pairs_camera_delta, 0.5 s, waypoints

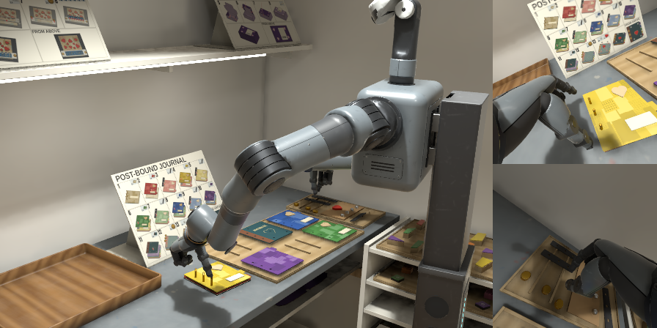R 276 99 2318, -4 95 31, 64 -21 74, 7, tips 17 30 124, 25 63 124, 6 44 75, -13 40 66. L -145 286 1672, 17 87 46, 77 18 -61, 64, tips 17 8 123, 29 -101 125, 6 -44 75, -13 -40 67. Base. Camera 806, 3 -96 -27

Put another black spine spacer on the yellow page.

R: position x=+27 y=-4 z=+53 rotation rx=+0.0 ry=+7.1 rz=+0.6 grip=+1 thumb thumb_x=+0 thumb_y=+0 thumb_z=+0 index index_x=+0 index_y=+0 index_z=+1 middle middle_x=+0 middle_y=+0 middle_z=-1 ring ring_x=+0 ring_y=+0 ring_z=+0 | L: position x=+0 y=+0 z=+0 rotation rx=+0.3 ry=-0.2 rz=-0.1 thumb thumb_x=+0 thumb_y=+0 thumb_z=+1 index index_x=+0 index_y=+1 index_z=+1 middle middle_x=+0 middle_y=+0 middle_z=+0 ring ring_x=+0 ring_y=+0 ring_z=+0 | base forward=+0 left=+0 turn_left=+0.0
